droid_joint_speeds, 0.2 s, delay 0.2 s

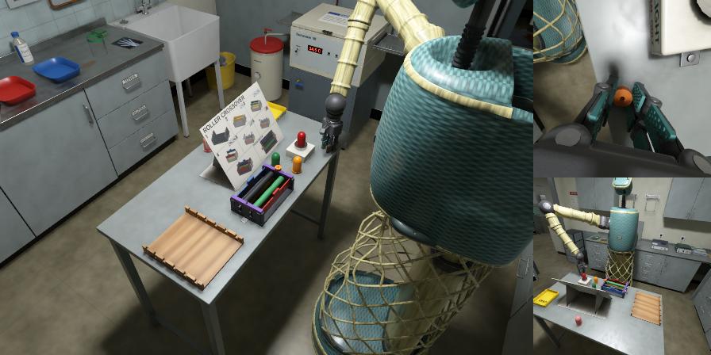R joints 118 50 4 131 51 33 33, 422 -379 21, 0 0 -100, 82 -57 0, 23. Torso joints 845. Base. Camera 134 951 1105, 30 -65 -70, -91 -42 0

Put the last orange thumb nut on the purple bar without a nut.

[0.10, -0.01, -0.06, 0.04, 0.04, -0.01, -0.03, 1.00, 0.000, 0.000, 0.000, 0.00]
